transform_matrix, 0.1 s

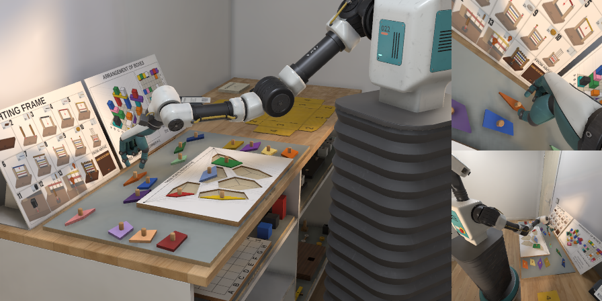R 604 -454 924, -1 0 -100, 60 -80 0, 17, tips 15 25 124, 15 70 125, 7 43 74, -10 40 66, -21 39 60. Base. Camera 1246 1078 1567, -50 -80 -34, -85 53 0
matrix: 0.801 0.599 -0.007 0.604 0.599 -0.801 0.000 -0.454 -0.005 -0.004 -1.000 0.924; gripper: 0.017; thumb: 0.015 0.025 0.124; index: 0.015 0.070 0.125; middle: 0.007 0.043 0.074; ring: -0.010 0.040 0.066; little: -0.021 0.039 0.060
base: 0.000 0.000 0.000

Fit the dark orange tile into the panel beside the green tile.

matrix: 0.801 0.598 0.000 0.604 0.598 -0.801 -0.003 -0.454 -0.002 0.002 -1.000 0.925; index: 0.015 0.069 0.125; ring: -0.010 0.041 0.066
